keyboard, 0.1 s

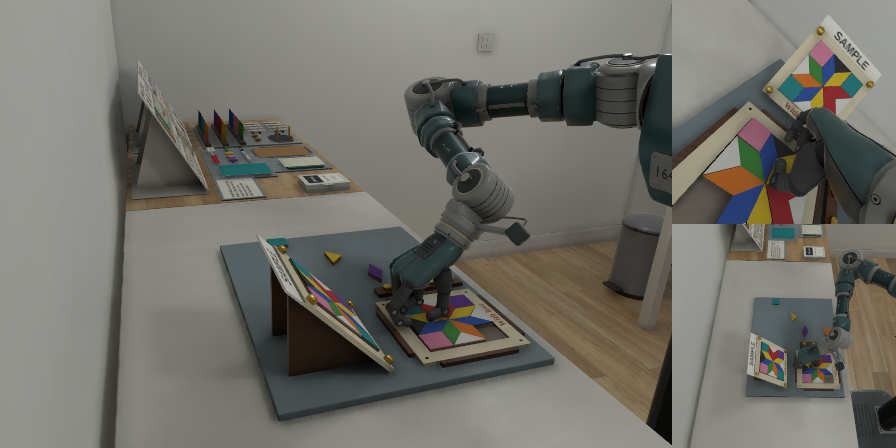R 133 447 728, -3 100 -4, -90 -5 -43, 17, tips 17 25 106, 17 68 108, 7 44 65, -10 42 58, -21 41 52. Base. Camera 1287, 1 37 93, 100 -2 0

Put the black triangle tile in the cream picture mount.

> z13 thumb -1 -2 0 middle 0 0 2 ring 0 -1 2
